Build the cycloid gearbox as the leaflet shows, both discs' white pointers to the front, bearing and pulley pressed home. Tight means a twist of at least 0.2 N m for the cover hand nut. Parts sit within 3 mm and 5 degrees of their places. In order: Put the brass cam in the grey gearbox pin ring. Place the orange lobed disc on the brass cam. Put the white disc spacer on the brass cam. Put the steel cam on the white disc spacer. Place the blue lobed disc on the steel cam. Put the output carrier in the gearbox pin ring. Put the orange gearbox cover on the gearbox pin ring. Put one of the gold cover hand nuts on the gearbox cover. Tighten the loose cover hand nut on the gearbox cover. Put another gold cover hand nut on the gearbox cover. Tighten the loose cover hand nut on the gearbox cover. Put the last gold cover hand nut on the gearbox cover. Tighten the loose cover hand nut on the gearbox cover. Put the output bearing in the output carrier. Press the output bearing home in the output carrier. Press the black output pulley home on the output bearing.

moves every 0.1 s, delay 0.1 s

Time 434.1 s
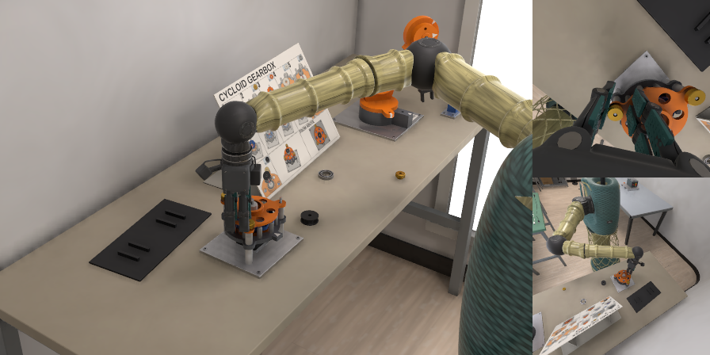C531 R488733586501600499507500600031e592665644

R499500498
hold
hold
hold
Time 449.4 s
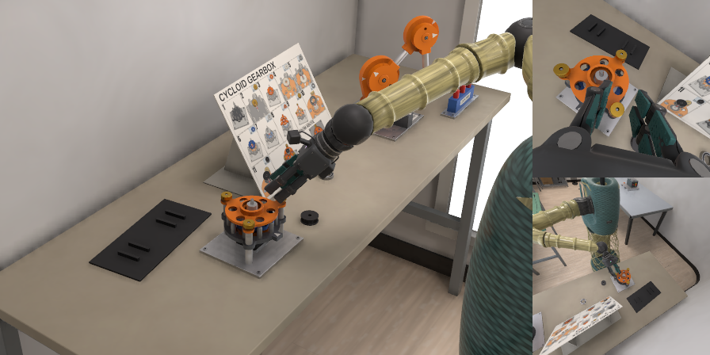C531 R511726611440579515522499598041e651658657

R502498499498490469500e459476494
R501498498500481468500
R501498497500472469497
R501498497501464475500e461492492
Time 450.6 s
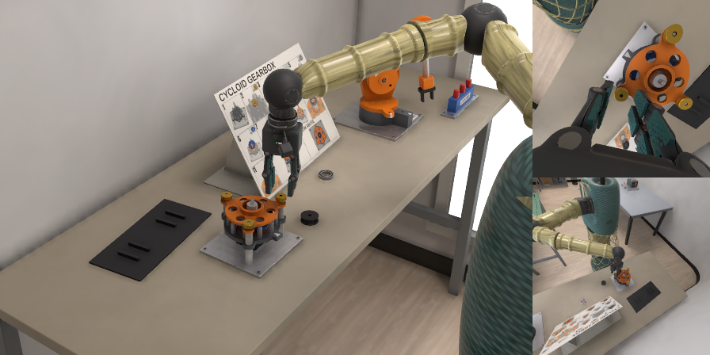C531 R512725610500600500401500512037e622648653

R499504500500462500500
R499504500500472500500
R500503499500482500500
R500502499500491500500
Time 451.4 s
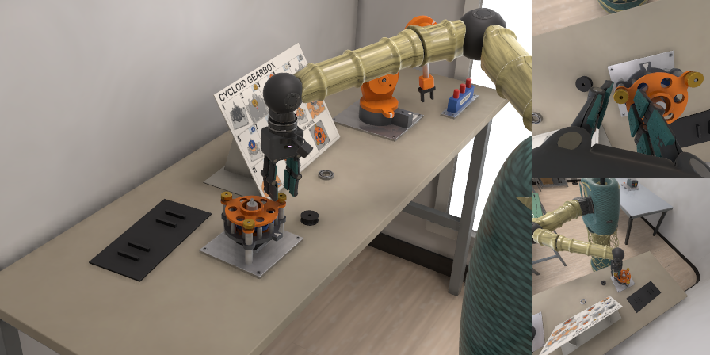C531 R512728610500600500410500457037e622651653

R505508487
R505508489500500499494
R506505494
R505501503
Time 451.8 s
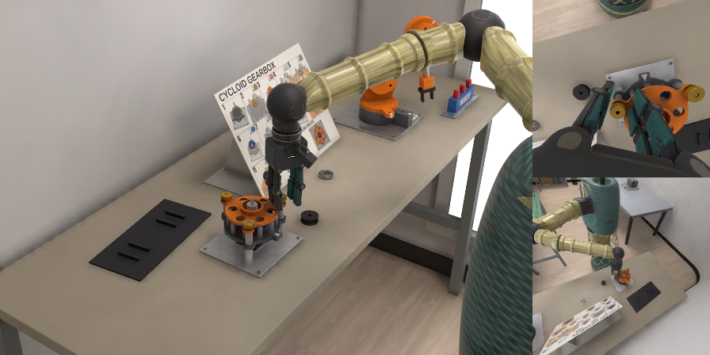C531 R514731606501600500410501457031e622652653

R495499522
R485499536
R484500527e493504499
R488500505e489503498
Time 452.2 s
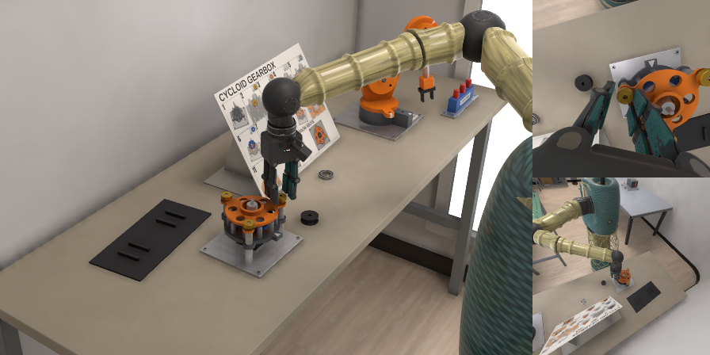C531 R510731615501600499410501456032e622652653

R501499477e492499498
R513499462e501496500
R517499473
R512499496
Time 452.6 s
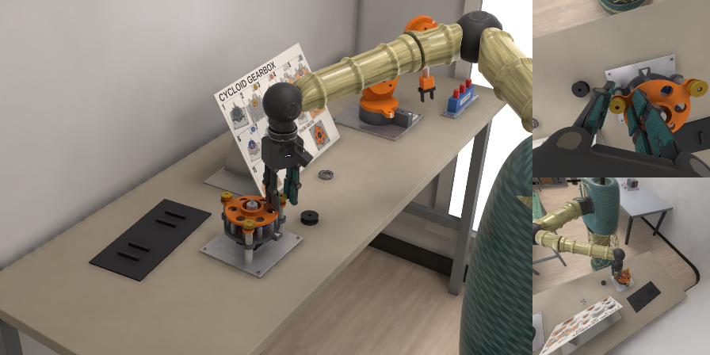C531 R513732606501600500410501457031e620652653

R498500523
R486501537500500500500
R483501526
R488500504
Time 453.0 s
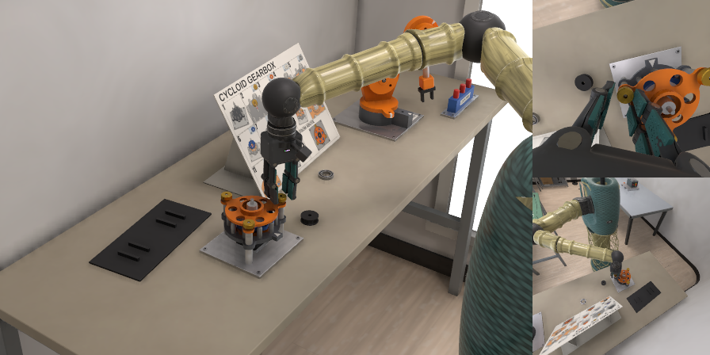C531 R510732615501600500410501456032e622653653

R501499478
R514499463e501499500
R517499472
R512499495
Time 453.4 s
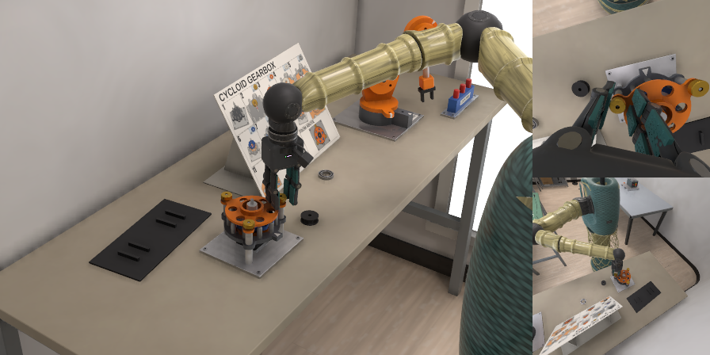C531 R513732606501600501410501456031e620652653

R498500523
R486501537
R483501526
R488500504
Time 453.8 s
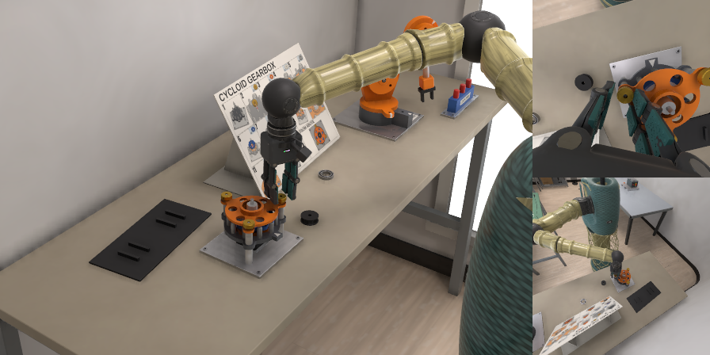C531 R510732615501600500410501456031e622653653

R502500478
R514499462e500499500
R517499472
R512499496
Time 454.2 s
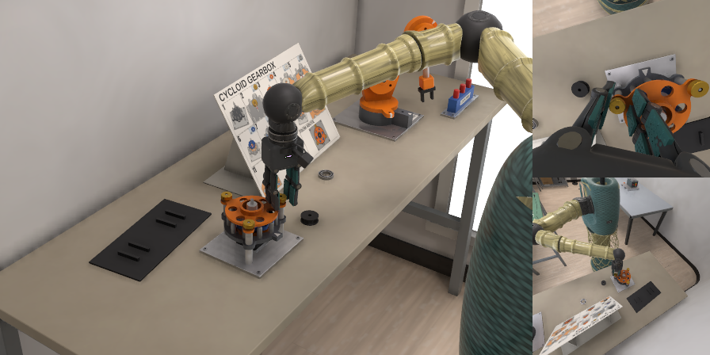C531 R513732606501600501410501457031e620652653

R499500523
R486500537
R483500526
R488500504
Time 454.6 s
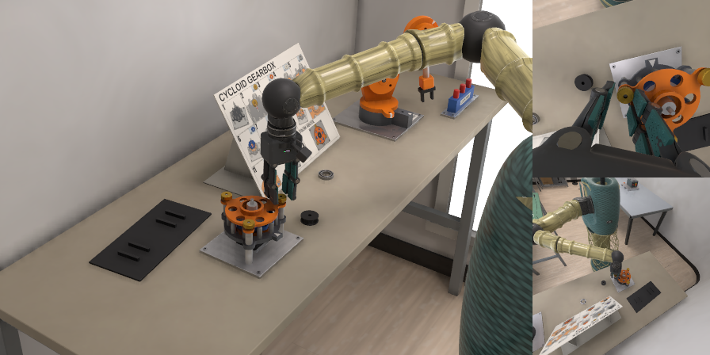C531 R510732615501600500410501456032e622653654

R501500478
R514500463e500501500
R517500472e507502502
R512500495
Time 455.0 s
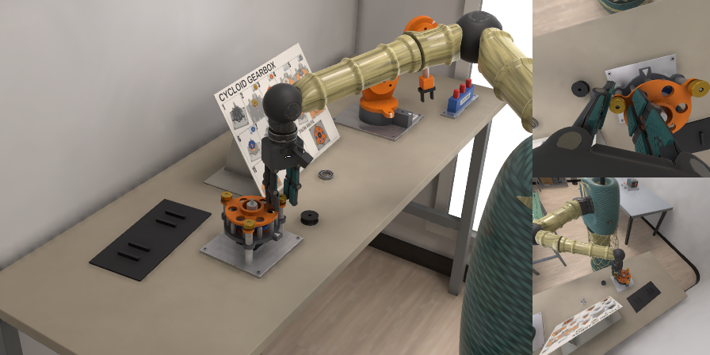C531 R513732606501600501410501456031e620652653

R499500523
R486500537
R483500526
R488500504
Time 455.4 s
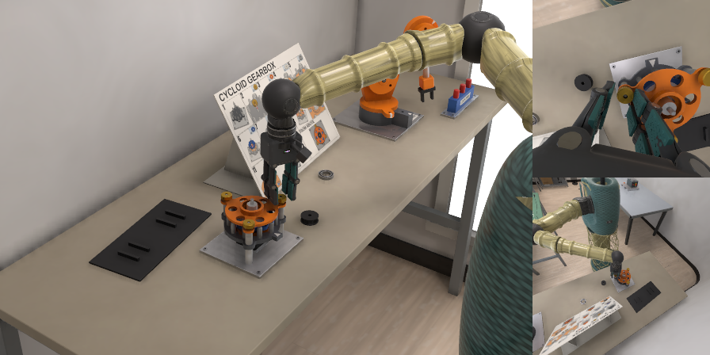C531 R510732615501600500410501456031e622653654

R501499477
R514499462
R517499472
R512499495
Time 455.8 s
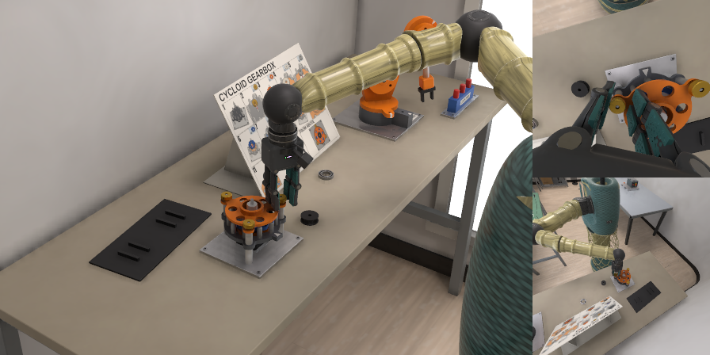C531 R513732606501600501410501456031e620652653

R499501523e509506503
R486501537e500507501
R483501526
R488500504
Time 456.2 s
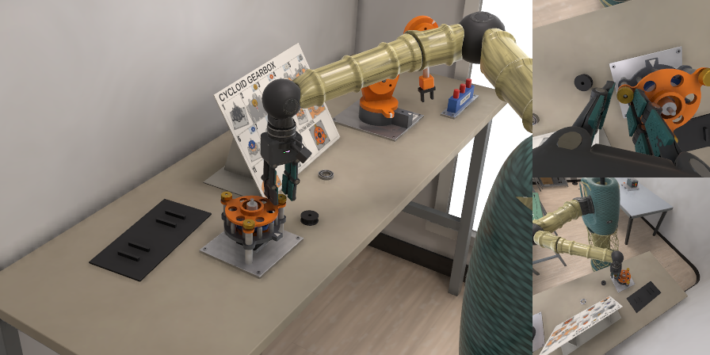C531 R510732615501600500410500456031e622653654

R502499477
R514499462
R513499471
R508500490
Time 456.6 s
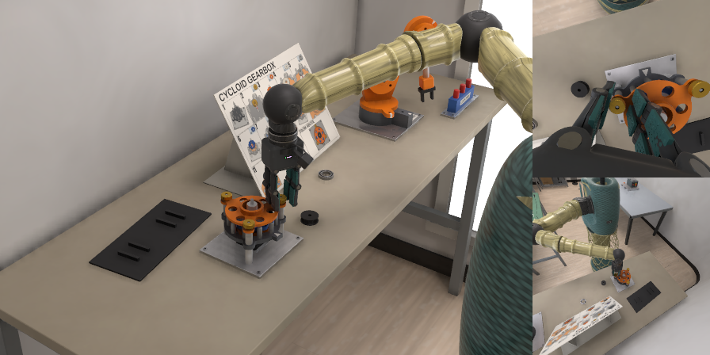C531 R513732606501600501410501457031e620652653

hold
R502500501
hold
hold
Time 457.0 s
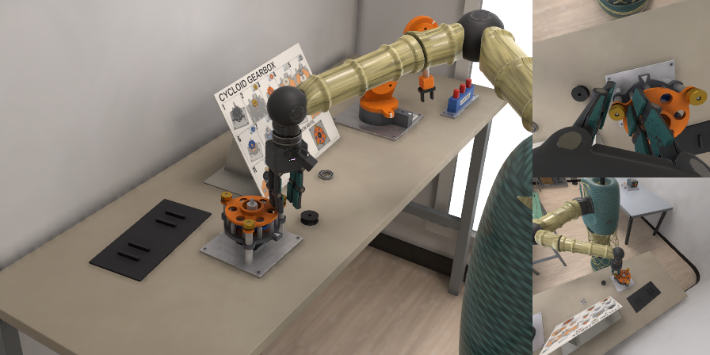C531 R514732605501600500410501457031e621652653

R502500501
R504500506
R495499522
R485499536e500505501
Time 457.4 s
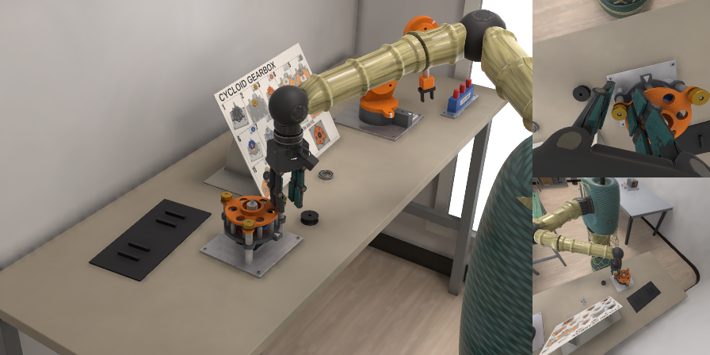C531 R514732607501600500410501456032e622652653

R484499526
R489500505
R503500478
R514499462
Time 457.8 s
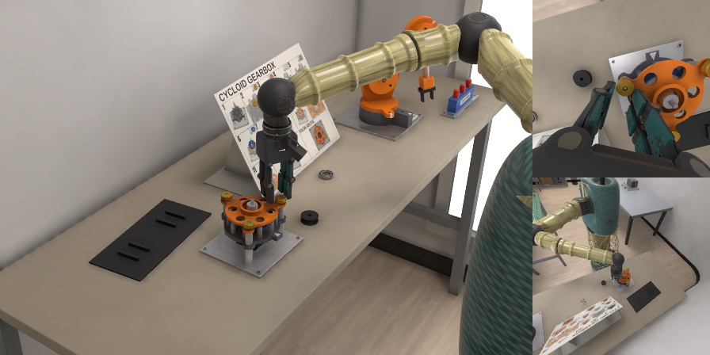C531 R509733614501600500410501457031e620653653

R516499473
R512499494
R498499521
R485500537e500506501
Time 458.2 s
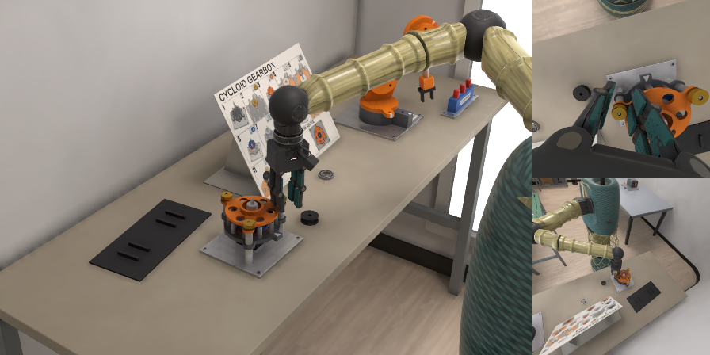C531 R514732607500600500410500456032e622652653

R483501527
R487501509
R498500489
R506498480
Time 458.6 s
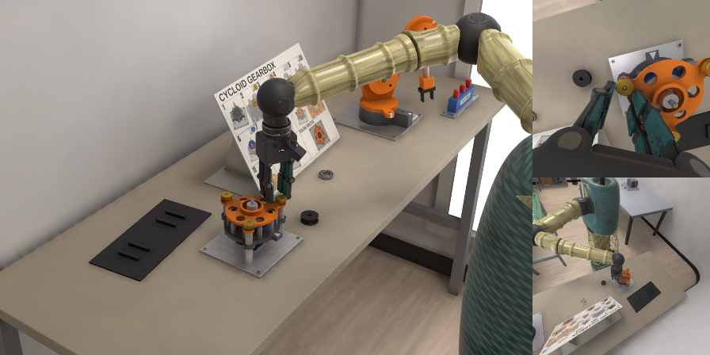C531 R509733615501600500410501457031e620653653

R507499485
R506500495500500500469
hold
hold
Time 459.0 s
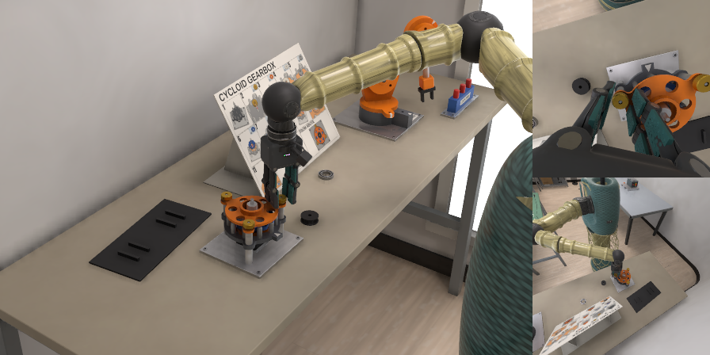C531 R512733610501600500410501457026e621653653

hold
R500499500500502500500
R500499500500513500500
R500499500501525500500
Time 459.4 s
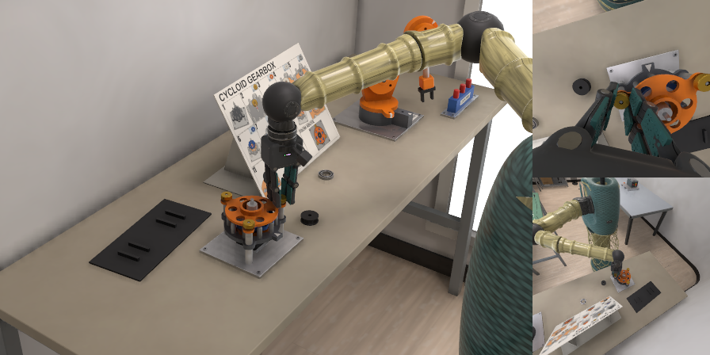C531 R512733610501600500409501460022e621653653

R500499500501528500500
R500499500500525500500e500500500
R500499500500519500500
R500499500500512500500
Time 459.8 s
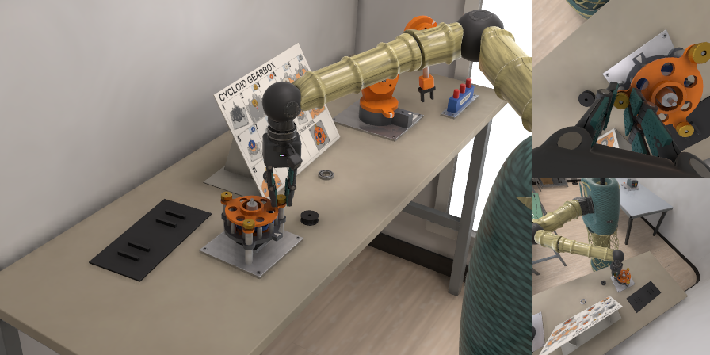C531 R512733610501600500400501494022e621652653

R500499500500507500500
hold
hold
hold
R500499500501502500514
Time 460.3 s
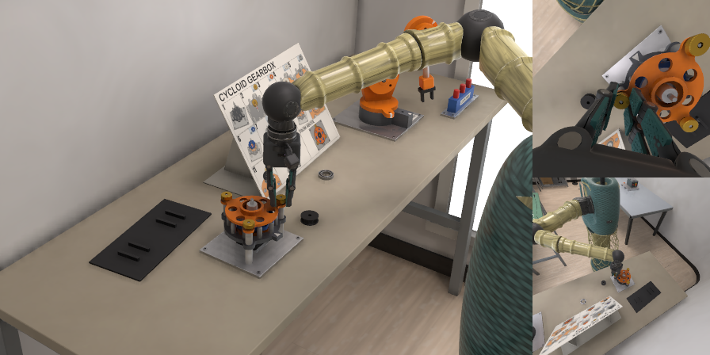C531 R512733610501600500400501500022e621652653

hold
hold
hold
R500499499500501500500
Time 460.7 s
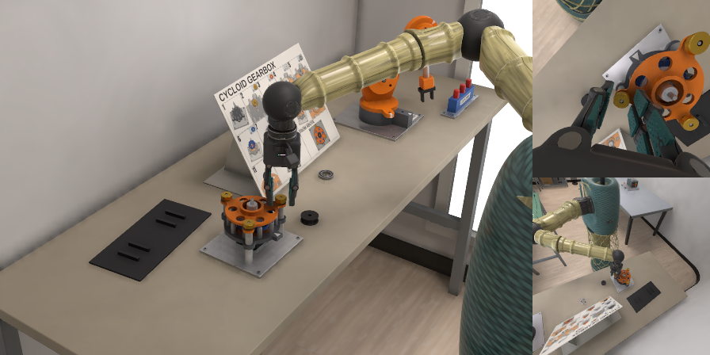C531 R512732611501600500400501501036e621651653

R500495500500502500500
R502489502500505500504
R505485510500512500500
R509483519500520500506
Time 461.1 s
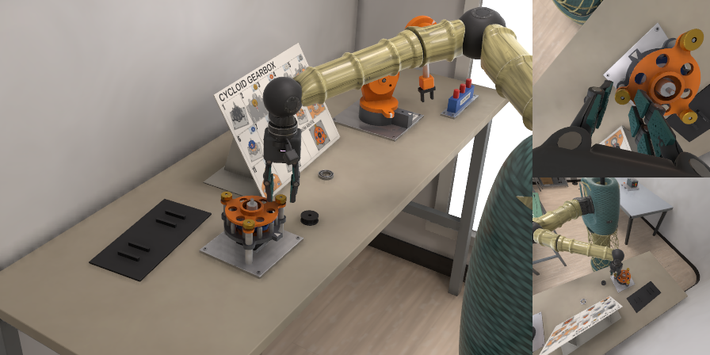C531 R512729612501600500400501508040e622650653

R514485531500528500500
R518490541500534500504e531500505
R522500550500536500500e535507506
R525509555500535500505
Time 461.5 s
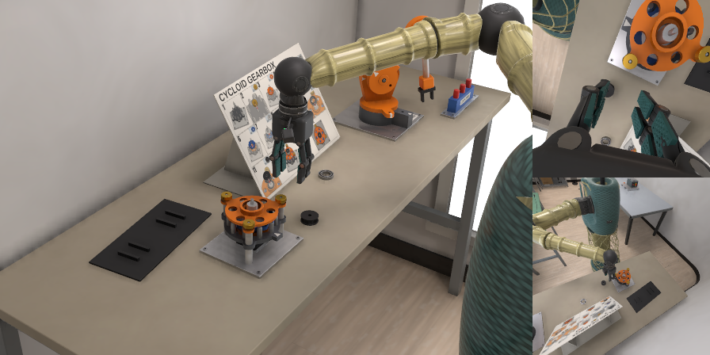C531 R519724627501600500414501550049e632648654

R525516556501533500500
R525519555501531500500
R524521554501530500503
R525525554501531500504e523513502
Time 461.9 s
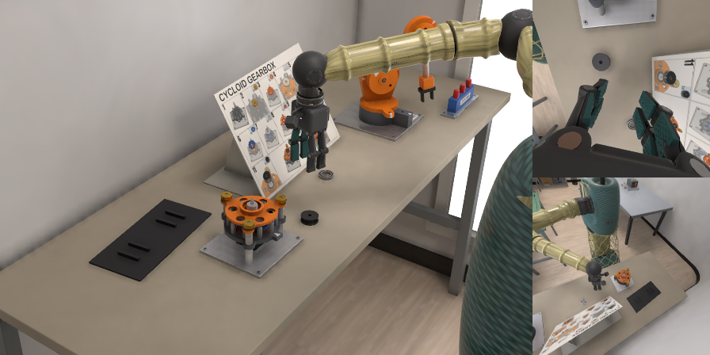C531 R530731651501600500448501586056e646652656

R524528552501532500500e520516502
R523530549500533500500
R518528542501530500500
R515525533501526500500
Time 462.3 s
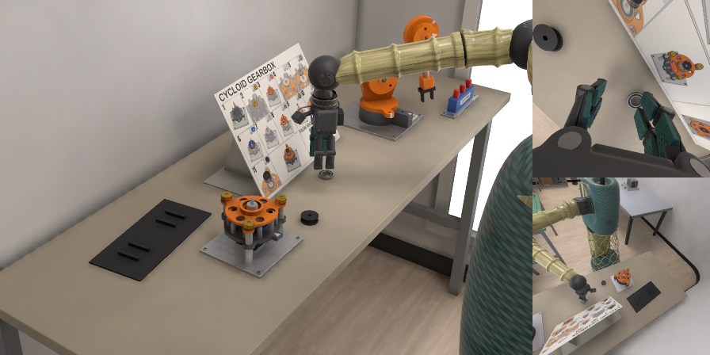C531 R540744674501600499495501600058e655658657

R508518521501518500500
R505512512501510500500
R501506504501504500500
R500501500501501500500
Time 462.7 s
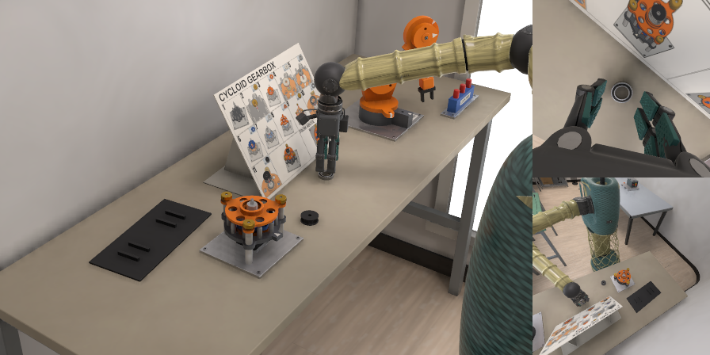C531 R544751683501600499519501598058e656661658

hold
hold
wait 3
R499499498
hold
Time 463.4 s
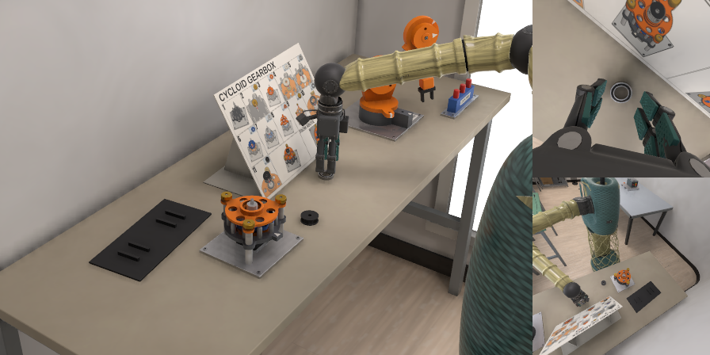C531 R544751683501600500519500598058e656662658

hold
hold
R500502500
R499506500
R499511499
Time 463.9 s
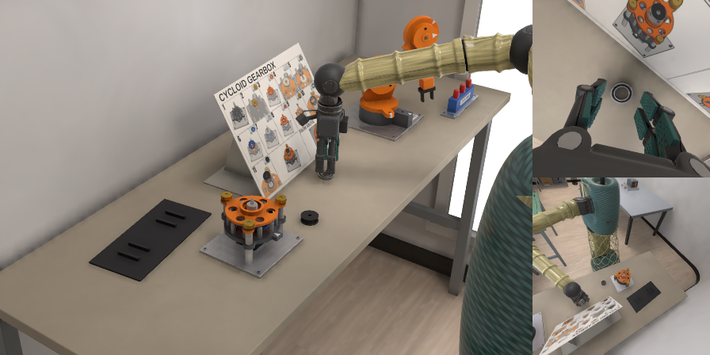C531 R544752683501600500519500598058e656662658

R499513499
R500511500
R500507500
R500503499
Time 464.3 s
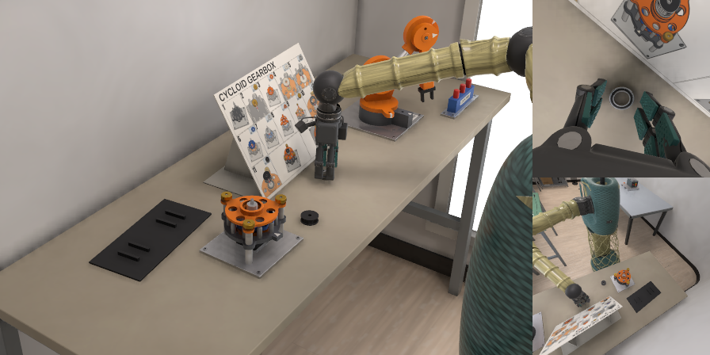C531 R543757683501600500519500598058e654663658

R500501499
hold
R500499500500500500460
R500499500500500500460
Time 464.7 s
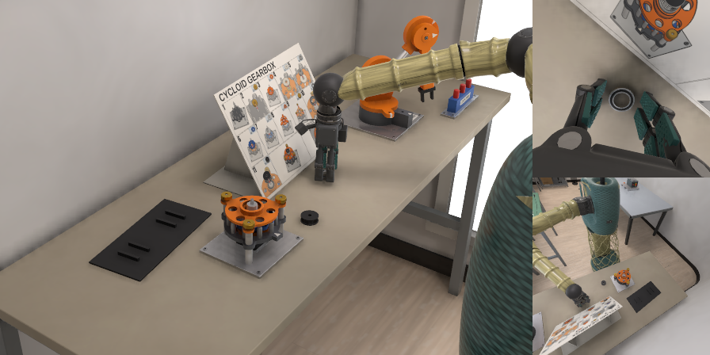C531 R543758683501600500519500598058e654664658

R500499499500500500460
R500499499500500500460
R500500499500500500490
R499500499500500500490
R499500499500500500490
hold
